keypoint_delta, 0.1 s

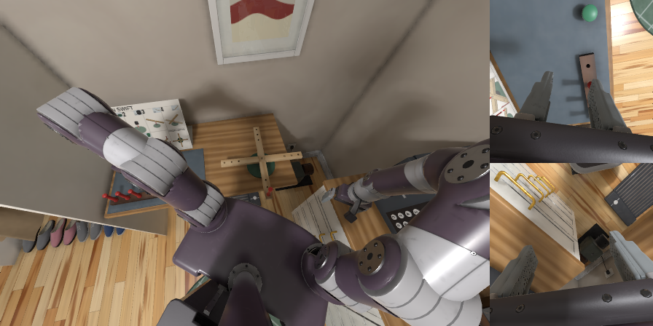R 356 635 158, -2 100 0, -91 -1 42, 94. L -469 658 311, 2 100 1, -20 2 -98, 47. Base. Camera 879, -1 88 47, 100 1 0

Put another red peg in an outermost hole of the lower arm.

R500500500501500500501500500 L448520478505499498504500498 B500500500
